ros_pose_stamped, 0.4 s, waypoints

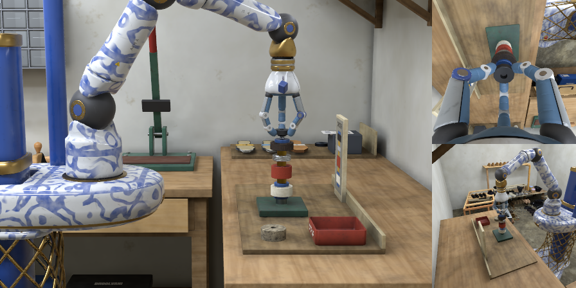R 529 18 220, 0 0 -100, -81 58 0, 31, tips 0 -24 146, 20 12 146, -20 12 146. Base. Camera 338 -1628 457, 2 99 -16, 100 -2 0
pose: {position: {x: 0.5289, y: 0.0176, z: 0.2203}, orientation: {x: -0.456, y: 0.890, z: -0.001, w: 0.000}}
gripper: {position: 0.0311}
thumb: {thumb_x: 0.0000, thumb_y: -0.0238, thumb_z: 0.1459}
index: {index_x: 0.0202, index_y: 0.0117, index_z: 0.1458}
middle: {middle_x: -0.0204, middle_y: 0.0117, middle_z: 0.1457}
base: {forward: 0.0000, left: 0.0000, turn_left: 0.000}

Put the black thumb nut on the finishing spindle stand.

pose: {position: {x: 0.5294, y: 0.0179, z: 0.2161}, orientation: {x: -0.273, y: 0.962, z: -0.004, w: 0.004}}
gripper: {position: 0.0161}
thumb: {thumb_x: 0.0000, thumb_y: -0.0095, thumb_z: 0.1399}
index: {index_x: 0.0016, index_y: 0.0017, index_z: 0.1360}
middle: {middle_x: -0.0020, middle_y: 0.0008, middle_z: 0.1359}
base: {forward: 0.0000, left: -0.0001, turn_left: 0.000}
